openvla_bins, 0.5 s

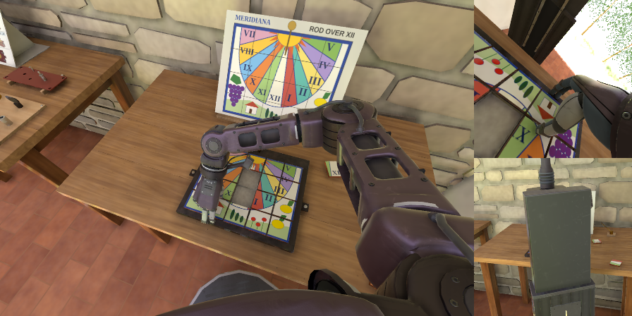R -58 134 586, 3 51 86, -32 82 -47, 62, tips 12 1 104, 20 76 105, 5 76 105, -9 35 49, -18 34 45. Base. Camera 1431, 0 -56 -83

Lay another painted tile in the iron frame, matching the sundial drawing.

128 124 122 128 128 128 203 128 128 128 128 128 128 128 128 128 128 127 132 128 128 130 128 128 128
